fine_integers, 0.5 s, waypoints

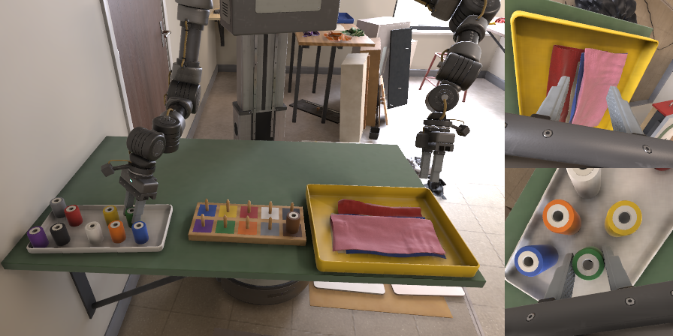R 416 -543 41, 18 -33 -93, -88 -47 0, 36. L 598 252 138, 39 -20 -90, 84 -31 44, 50. Base. Camera 1175 -445 664, -79 26 -55, 30 95 1
41619,-54268,4110,24886,-14910,4869,3566,59780,25190,13780,22381,15474,3003,4996,0,0,0

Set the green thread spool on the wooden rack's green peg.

41604,-54254,6173,24883,-14905,4882,3266,59778,25194,13778,22381,15473,3001,4996,11,0,-1
